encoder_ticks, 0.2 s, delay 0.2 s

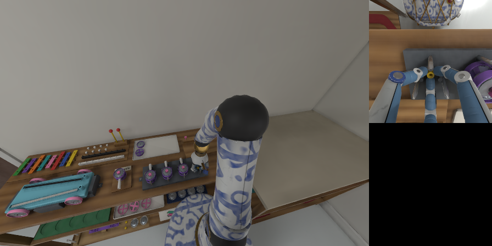R joints 8 15 3 137 -1 29 -64, 365 -27 812, -1 1 -100, 50 86 0, 13, tips 0 -15 146, 14 7 147, -12 7 146. Torso joints 454. Base. Camera 22 132 1486, 73 -17 -66, -22 -98 0
2142,2218,2083,3603,2038,2377,1316,13,0,-15,146,14,7,147,-12,7,146,454,0,0,2048

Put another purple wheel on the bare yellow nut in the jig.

2145,2184,2086,3596,2041,2418,1313,45,0,-32,147,28,16,147,-28,16,146,454,0,0,2048
